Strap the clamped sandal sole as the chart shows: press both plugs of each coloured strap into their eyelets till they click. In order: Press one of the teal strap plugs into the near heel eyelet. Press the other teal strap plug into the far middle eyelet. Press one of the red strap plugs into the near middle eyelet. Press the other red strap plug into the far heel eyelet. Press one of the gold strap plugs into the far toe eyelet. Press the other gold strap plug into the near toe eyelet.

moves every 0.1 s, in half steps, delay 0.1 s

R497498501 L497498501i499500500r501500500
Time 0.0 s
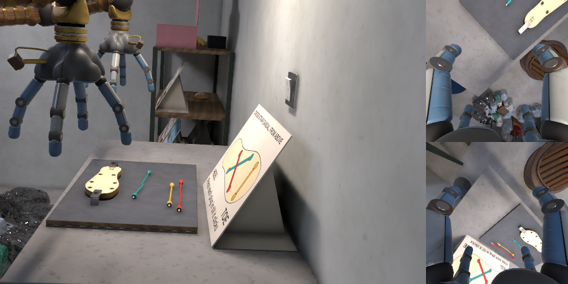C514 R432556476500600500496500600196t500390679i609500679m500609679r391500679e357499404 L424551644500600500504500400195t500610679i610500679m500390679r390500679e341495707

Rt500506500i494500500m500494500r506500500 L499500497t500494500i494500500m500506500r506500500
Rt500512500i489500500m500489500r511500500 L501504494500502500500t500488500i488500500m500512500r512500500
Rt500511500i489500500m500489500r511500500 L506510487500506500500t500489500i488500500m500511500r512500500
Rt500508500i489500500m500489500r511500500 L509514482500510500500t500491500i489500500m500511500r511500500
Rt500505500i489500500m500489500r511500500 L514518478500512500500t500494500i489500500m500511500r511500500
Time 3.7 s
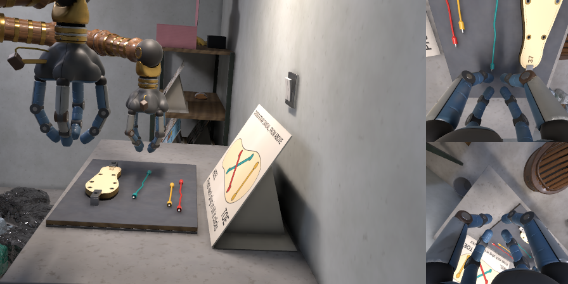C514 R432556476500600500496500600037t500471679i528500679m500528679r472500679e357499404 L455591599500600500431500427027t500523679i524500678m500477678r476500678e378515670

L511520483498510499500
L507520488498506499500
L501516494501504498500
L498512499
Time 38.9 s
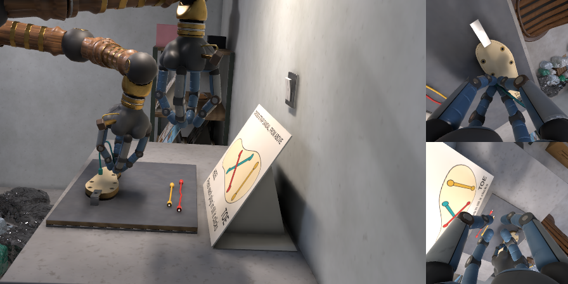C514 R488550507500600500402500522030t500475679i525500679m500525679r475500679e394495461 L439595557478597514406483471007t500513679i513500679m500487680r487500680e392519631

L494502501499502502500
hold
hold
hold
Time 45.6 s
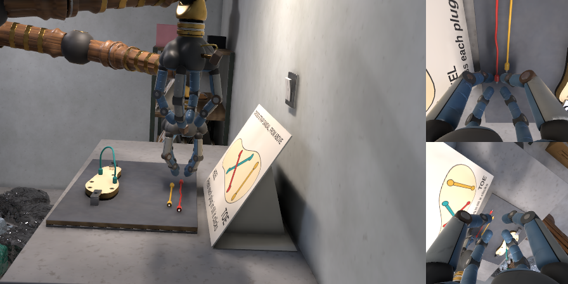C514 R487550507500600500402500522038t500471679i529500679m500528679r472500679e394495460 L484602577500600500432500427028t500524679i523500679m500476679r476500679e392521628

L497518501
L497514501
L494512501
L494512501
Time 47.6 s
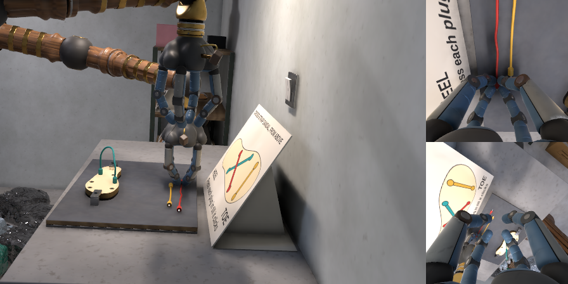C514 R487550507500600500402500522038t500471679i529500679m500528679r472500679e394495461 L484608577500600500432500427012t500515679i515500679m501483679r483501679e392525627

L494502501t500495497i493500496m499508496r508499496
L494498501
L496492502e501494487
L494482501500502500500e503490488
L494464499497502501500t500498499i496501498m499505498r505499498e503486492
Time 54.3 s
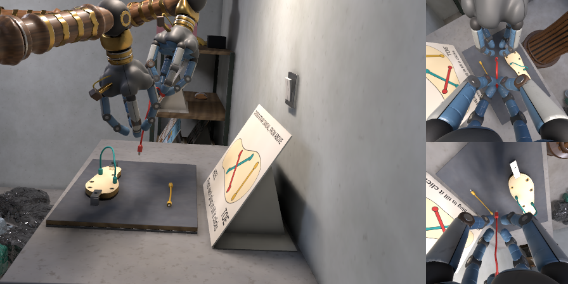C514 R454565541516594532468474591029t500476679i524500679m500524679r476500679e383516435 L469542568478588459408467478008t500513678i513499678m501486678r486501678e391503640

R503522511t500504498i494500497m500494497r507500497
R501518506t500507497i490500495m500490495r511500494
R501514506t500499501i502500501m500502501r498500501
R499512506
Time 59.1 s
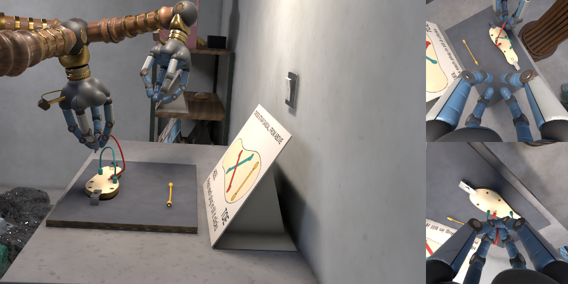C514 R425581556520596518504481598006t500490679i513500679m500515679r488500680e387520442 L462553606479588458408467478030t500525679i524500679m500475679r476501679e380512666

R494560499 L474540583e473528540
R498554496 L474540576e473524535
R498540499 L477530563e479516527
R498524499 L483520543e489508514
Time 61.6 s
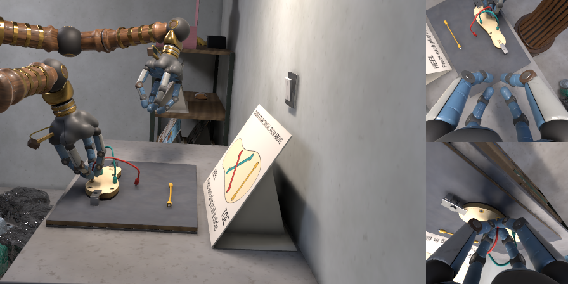C514 R423600555530593521502478597005t500490679i513500679m500515679r488500680e382534438 L455565629478588458408467478030t500525679i524500679m500475679r476501679e370519681

R500504500483500524500e532472548
R500506500486500522500
R497510498492500514500t500508496i489500494m500488494r513500493
R493514496t500506497i491500495m500490495r510500494
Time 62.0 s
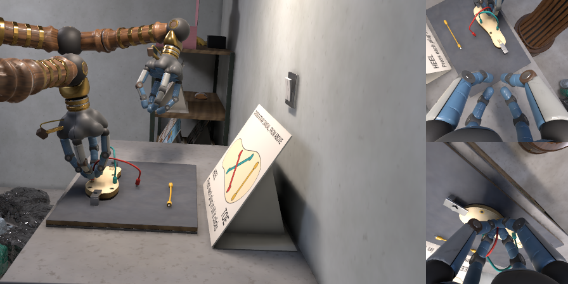C514 R423600555515598511505489599005t500490679i512500679m500515679r488500680e387528446 L455565629478588458408467478030t500525679i524500679m500475679r476501679e370520681

R491516495
R491518495
R490518494
R491516492
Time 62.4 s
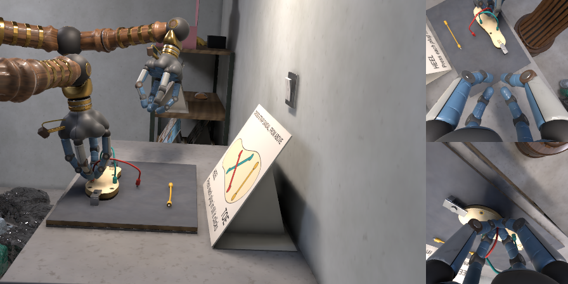C514 R423601555514599510505490599006t500490679i512500679m499515679r487500680e387529447 L455565629478588458408467478030t500525679i524500679m500475679r476501679e370520681

R497510498
R500510500
R503510502
R504510505
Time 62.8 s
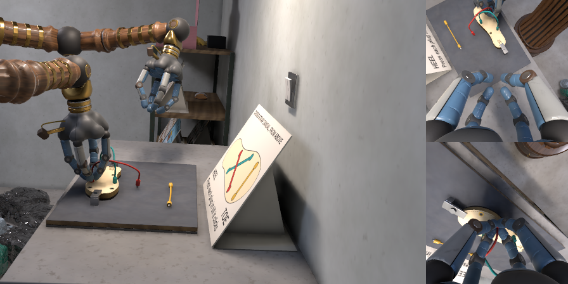C514 R423602555513599509505490599006t500490679i512500679m499515679r487499680e387529447 L455565628478588458408467478030t500525679i524500679m500475679r476501679e370520681

R502510501
R498512499
hold
hold
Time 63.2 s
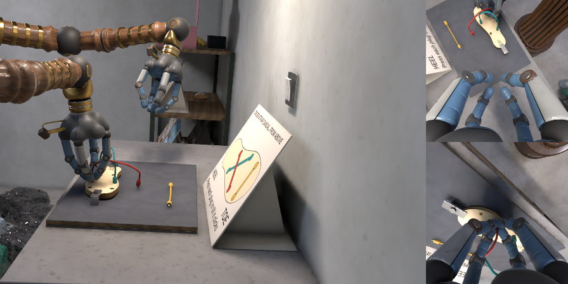C514 R423602555513599509505490599006t500490679i512499679m499514679r488499679e388529448 L455565628478588458408467478030t500525679i524500679m500475679r476501679e370520681

hold
R498508499i492501496
R498506499t500503498i495501497m501494497r506501496
R498502499t500494499i504501499m501502498r497501498
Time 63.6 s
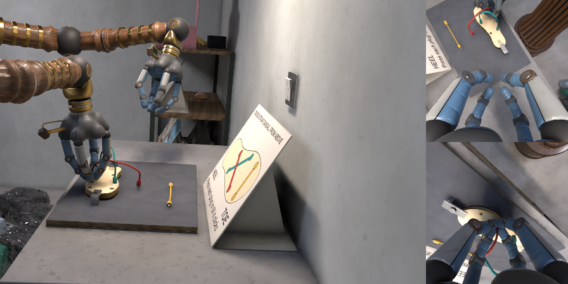C514 R423602555513599509505490599006t500490679i512499679m499515679r488499679e388529448 L455565629478588458408467478030t500525679i524500679m500475679r476501679e370520681

R498496499t500487500i511501500m501509500r489501499
R497492498t500486501i512501500m501510500r488501500
R495488497t500491500i510500501m500509501r489501501
R495486497i505500501m500504501r495500501
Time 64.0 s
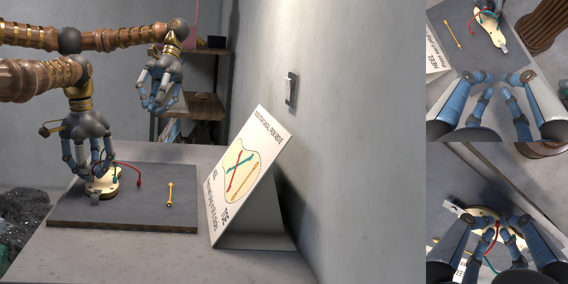C514 R423601555513599509505490599027t500476679i522500678m500522678r478500678e388529448 L455565629478588458408467478030t500525679i524500679m500475679r476501679e370520681

R495480497
R496468495e503482499
R498458496e504474500
R501444498499498502500e507470504
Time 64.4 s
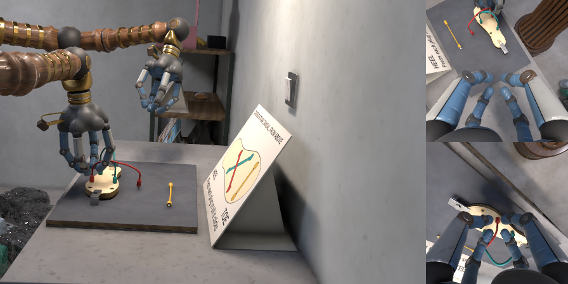C514 R422595554513599509505490599031t500475678i525500679m500525679r475500679e388526447 L455565629478588458408467478030t500525679i524500679m500475679r476501679e370519681

R506438501498496503500t500497501i503500500m500503500r497500500e510468511
R534444507495488511500i504500500m500504500r496500500e521464539
R557460514490478520500t500497500i503500500r497500500e528468562
R571478518490472524500e531478583
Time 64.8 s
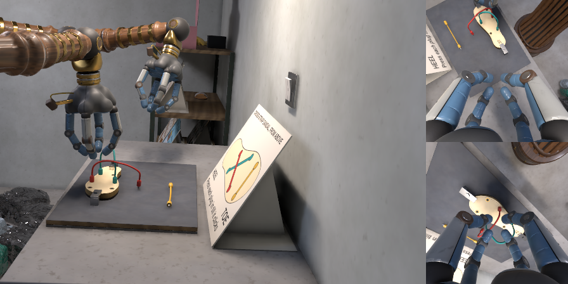C514 R428583555506600506499494600036t500472679i528500679m500528679r472500679e390518450 L455565628478588459408467478030t500525679i524500679m500475679r476501679e370520681

R574492520489472526500e531484599
R568502519488474523500
R560512516490476520500
R555522513492478516500
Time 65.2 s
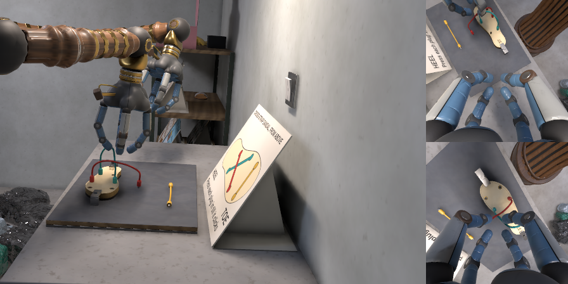C514 R445583560483599496476500597038t500471679i529500679m500529679r472500679e398514476 L455565629478588458408467478030t500525679i524500679m500475679r476501679e370519681

R549524512492480514500
R542524512491484511500
R537524509492486509500
R534524507493486507500
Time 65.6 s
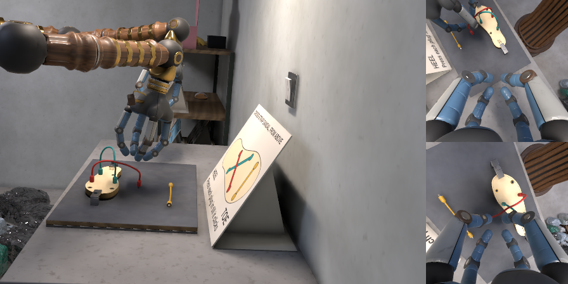C514 R454587563474596489464501593038t500471679i529500679m500529679r472500679e399515493 L455565629478588459408467478030t500525679i524500679m500475679r476501679e369519682

R529520506494488506500
R523514505494490506500
R512508500496492502500
hold
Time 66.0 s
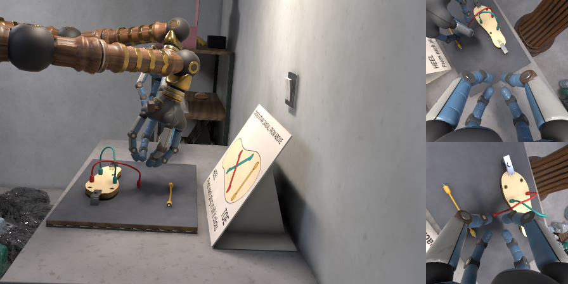C514 R460591565468593484456501590038t500471679i529500679m500529679r472500679e396517515 L455565629478588458408467478030t500525679i524500679m500475679r476501679e369519682

hold
hold
hold
hold
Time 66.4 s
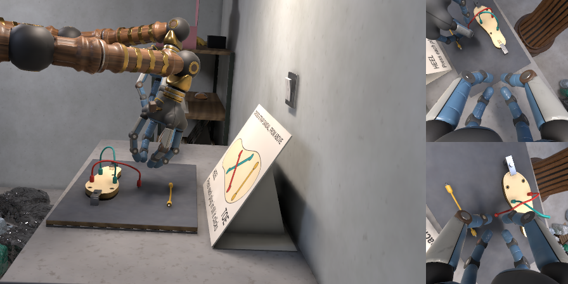C514 R460592565469593483455502589038t500471679i529500679m500529679r472500679e396517517 L455565628478588459408467478030t500525679i524500679m500475679r476501679e370519681

hold
R492498497
R491498495
hold
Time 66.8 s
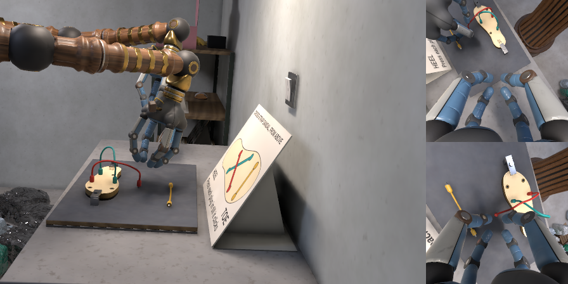C514 R460592565469593482455502589038t500471679i529500679m500529679r472500679e396517517 L455565629478588458408467478030t500525679i524500679m500475679r476501679e369519682

hold
hold
R494500494506502501500t500504500i496500500m500496500r504500500
R497502489513506506500t500505498i492500497m500491496r508500497
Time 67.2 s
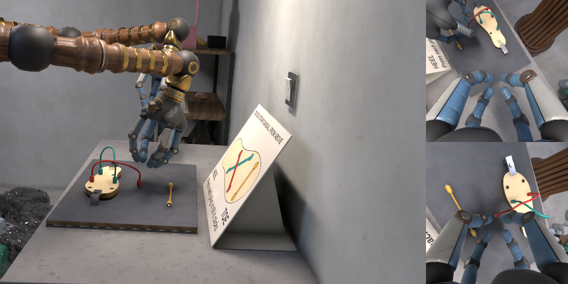C514 R460592565469594484456500590037t500472679i528500679m500528679r472500679e396517515 L455565629478588458408467478030t500525679i524500679m500475679r476501679e370519681

R499504478524508510500t500501500i498500500m500497500r502500500
R501508472534512514500t500504498i494500497m500493497r506500497
R502512466539514517500t500510496i486500493m500486493r514500493
R502512466542514519500t500499500i499500500m500499500r501500500
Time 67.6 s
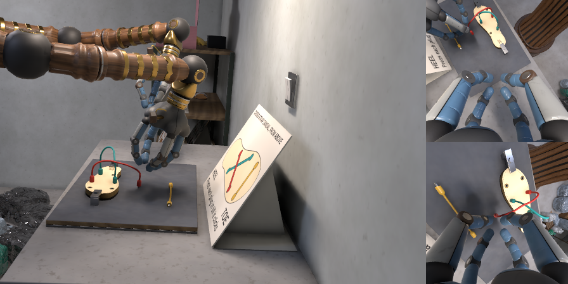C514 R461593561460592504463480591025t500477677i522500677m500521677r478500677e397520508 L455565629478588458408467478030t500525679i524500679m500475679r476501679e370519681

R501512468543514517500t500502499i495500498m500495498r505500498
R499512471540514515500t500496503i507500505m500507505r493500505
R492514479532512513500t500499501i503500501m500503501r497500501
R485516491520508510500t500505498i493500497m500493497r506500497
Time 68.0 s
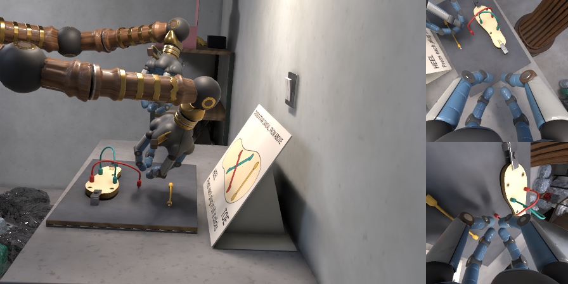C514 R463596556451580535477449583021t500478677i519500677m500519677r481500677e397526501 L455565629478588458408467478030t500525679i524500679m500475679r476501679e369519682

R481518500510504504500t500499501i501500501m500501501r498500501
R476518509t500504499i494500498m500494498r506500498
R476516504t500508496i489500494m500489494r512500494
R480514506t500498502i505500503m500506503r495500503e501504506
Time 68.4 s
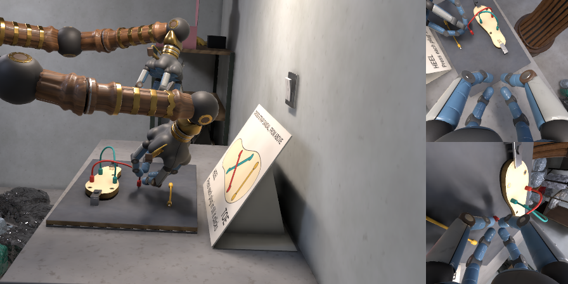C514 R460601558450576542480443580015t500481677i516500675m500515676r484500675e396532496 L455565629478588458408467478030t500525679i524500679m500475679r476501679e369519682

R483512504t500495503r491500505
R487504502i511500505m500511505
Ri504500502
Rm500501500
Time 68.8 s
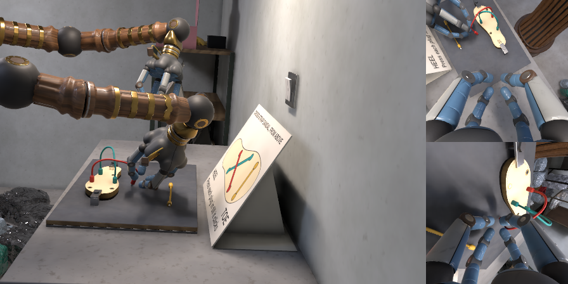C514 R458603559450576542480443580024t500478679i522500679m500522679r479500679e396534493 L455565629478588458408467478030t500525679i524500679m500475679r476501679e369519682

hold
hold
hold
hold
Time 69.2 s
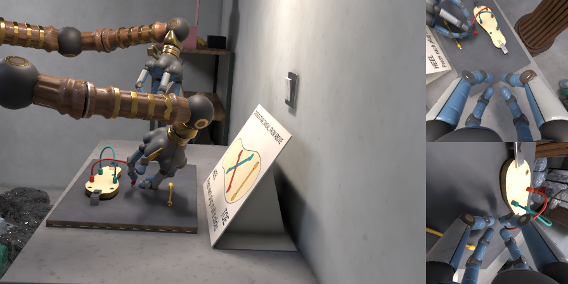C514 R458603559450576542480443580025t500478679i522500679m500522679r478500679e396534492 L455565629478588458408467478030t500525679i524500679m500475679r476501679e369519682

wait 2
R495494497498500499500t500498500i502500499m500501500r498500500
R496490495498500496500
R500484493494500491500i502500500
R502480489490500489500m500501500
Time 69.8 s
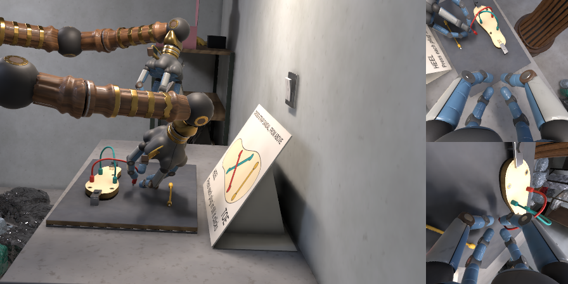C514 R458602558451577540479445581027t500476679i523500678m500523679r477500679e396534491 L455565629478588458408467478030t500525679i524500679m500475679r476501679e369519682

R505476489490500486500
R505474489488500485500
R505474489488500485500
R505478491491500488500
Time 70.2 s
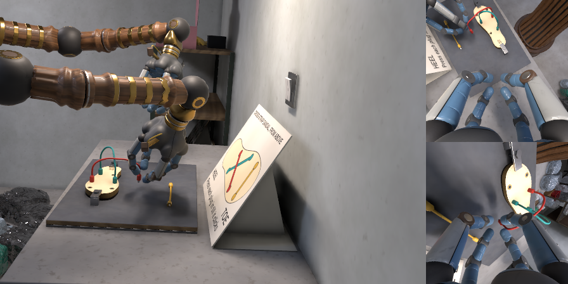C514 R461597556460585533474455585028t500476679i524500679m500523679r476500679e396531484 L455565629478588458408467478030t500525679i524500679m500475679r476501679e369519682

R503486492494500491500
R500490496496500495500
R500494496
hold
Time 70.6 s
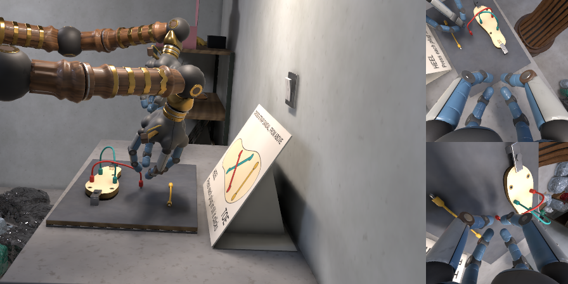C514 R462595555465589529471460587028t500476679i524500679m500524679r476500679e397528480 L455565629478588458408467478030t500525679i524500679m500475679r476501679e369519682

hold
hold
hold
hold
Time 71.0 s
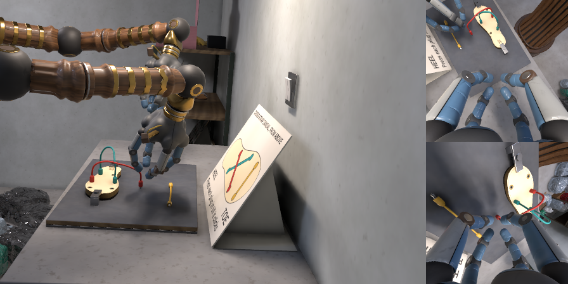C514 R462595555465589529471460587028t500476679i524500679m500524679r476500679e397528480 L455565629478588458408467478030t500525679i524500679m500475679r476501679e369519682

R498498499
hold
hold
hold
R497498498501494498500t500501499i498500499m500498499r502500499
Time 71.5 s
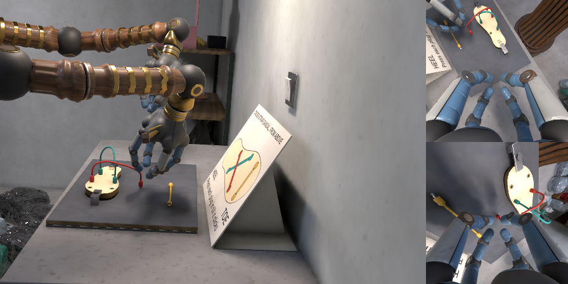C514 R462595555465589529472460587028t500476679i524500679m500524679r476500679e397528481 L455565629478588458408467478030t500525679i524500679m500475679r476501679e369519682

R498498499504488498500t500505497i492500496m500493496r508500496
R499496502507478497500t500501500i497500499m500498499r503500499
R498496503508468495500t500505498i492500496m500493497r508500496
R497496505508464495500t500509496i487500493m500487494r513500493
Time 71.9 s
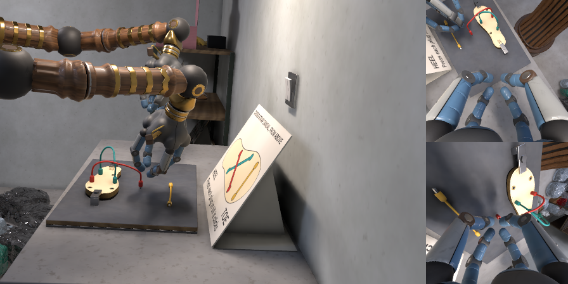C514 R463595555463589528462458583021t500479677i519500677m500519676r481500677e397527484 L455565629478588458408467478030t500525679i524500679m500475679r476501679e369519682

R497496505510462495500t500512494i484500491m500484491r516500491
R498496503510460495500t500495504i508500505m500508505r491500505
R496498502510460495500t500492505m500511506r488501507
R495500504508464495500
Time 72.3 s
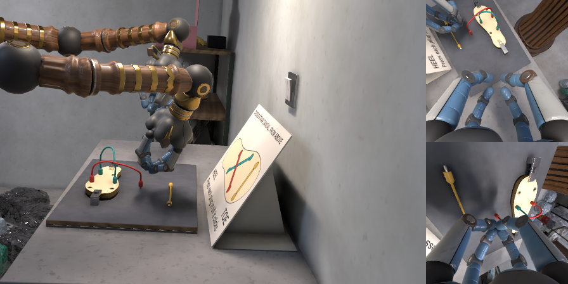C514 R463594557459588523439454565008t500485675i512499673m500513674r489499673e398525494 L455565629478588458408467478030t500525679i524500679m500475679r476501679e369519682

R493502503506470494500
R488508504505480496500t500499500
R483518501503490499500
R482522503501496498500
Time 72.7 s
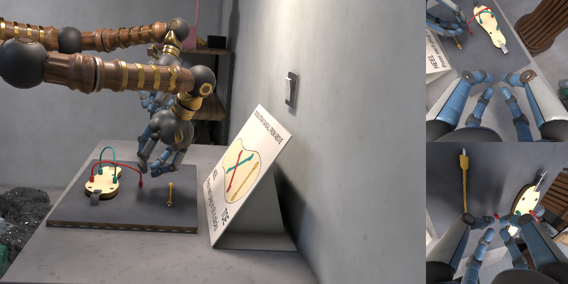C514 R463596558457588519425453546024t500478679i522500679m500522679r478500679e397524501 L455565629478588458408467478030t500525679i524500679m500475679r476501679e369519682

R482520503e501508503
R483518501500500500500e499504509
R486514500
R490510501
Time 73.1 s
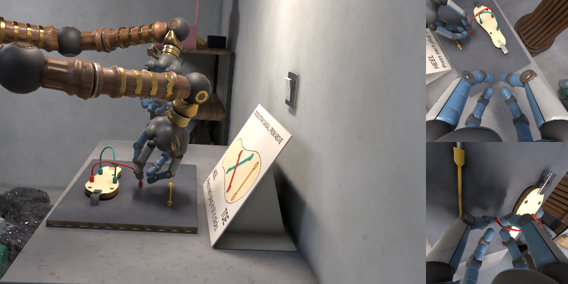C514 R460600559456588518424453545025t500478679i522500679m500522679r478500679e397527499 L455565628478588458408467478030t500525679i524500679m500475679r476501679e369519682

R494504499
hold
hold
hold
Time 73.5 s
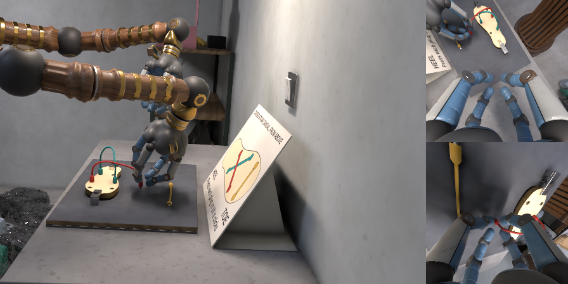C514 R459602559456588518424453545025t500478679i522500679m500522679r478500679e397528498 L455565629478588458408467478030t500525679i524500679m500475679r476501679e369519682

hold
hold
R492498497
hold
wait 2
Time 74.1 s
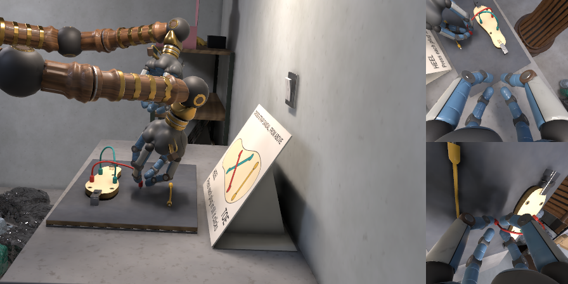C514 R459602559456588518424453545025t500478679i522500679m500522679r478500679e397528497 L455565629478588458408467478030t500525679i524500679m500475679r476501679e369519682

R490506496
R487512499t500503500i497500500m500498500r503500500
R488512497t500505500i495500500m500496500r505500500
R491506499t500505500i495500500m500495500r505500500
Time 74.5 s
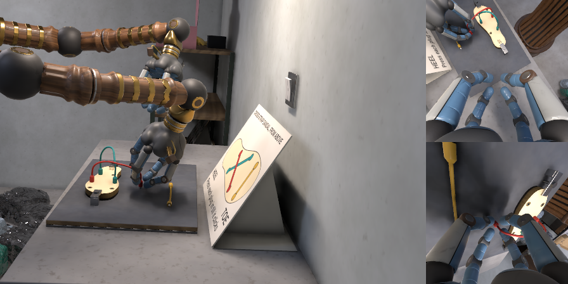C514 R458604560456588518424453545023t500479679i521500679m500521679r479500679e397529496 L455565629478588458408467478030t500525679i524500679m500475679r476501679e369519682

R494502499t500505500i494500500m500495500r506500500
R494500499t500505500i494500500m500495500r506500500
Rt500505500i494500500m500495500r506500500
Rt500505500i494500499m500495500r507500499
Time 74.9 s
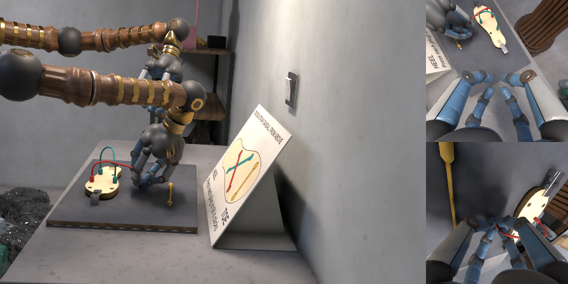C514 R457605560456588518424453545010t500486679i514500680m500516679r485500680e397530496 L455565629478588458408467478030t500525679i524500679m500475679r476501679e369519682

Rt500500499i499500499m500497500r501500499
Rt500504498i492500496m500494497r508499496
Rt500506497i490500495m500491495r510499495
hold
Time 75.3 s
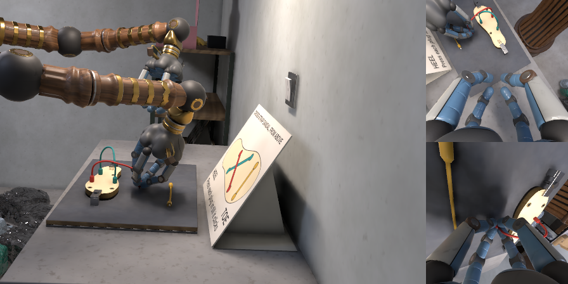C514 R457605560456588518424453545007t500487679i513500680m500514680r487500680e397530496 L455565629478588458408467478030t500525679i524500679m500475679r476501679e369519682

Rt500507496i488500494m500491495r512500494
R494492499498498499500t500509495i485500492m500487493r515500492
R492484497499494497500t500510495
R487470499499488494500i485500491m500486492r516499491
